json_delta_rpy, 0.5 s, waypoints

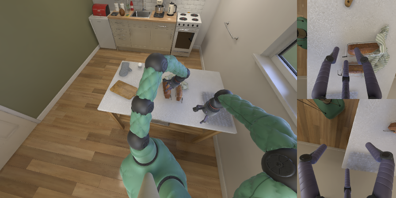R 490 76 312, 0 0 -100, 0 100 0, 102. L 493 440 250, -16 33 -93, 15 94 31, 46. Camera 16 60 974, 31 45 -84, 82 -57 0

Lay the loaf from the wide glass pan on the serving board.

{"right": {"position": {"x": 0.0, "y": 0.0, "z": -0.2}}, "left": {"position": {"x": 135.1, "y": 30.0, "z": -56.0}, "rotation": {"roll": 22.7, "pitch": 12.5, "yaw": -5.6}, "grip": 0.24}}
